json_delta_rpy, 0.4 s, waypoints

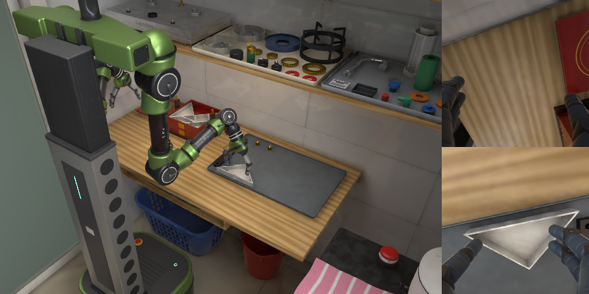R 369 -366 72, -1 0 -100, 14 99 0, 87, tips 0 -53 146, 12 51 147, -12 51 147. L 402 343 163, 0 0 -100, 91 -41 0, 126, tips 0 75 145, 12 -74 147, -12 -74 147. Base. Camera -796 -1097 1183, 66 47 -59, 57 -82 -1

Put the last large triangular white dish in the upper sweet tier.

{"right": {"position": {"x": 5.4, "y": -3.3, "z": 0.8}, "rotation": {"roll": -0.3, "pitch": -0.3, "yaw": 1.0}, "thumb": {"thumb_x": 0.0, "thumb_y": -0.2, "thumb_z": 0.0}, "index": {"index_x": 0.0, "index_y": 0.3, "index_z": 0.0}, "middle": {"middle_x": 0.0, "middle_y": 0.3, "middle_z": 0.0}}, "left": {"position": {"x": -0.3, "y": 0.1, "z": 0.1}}}
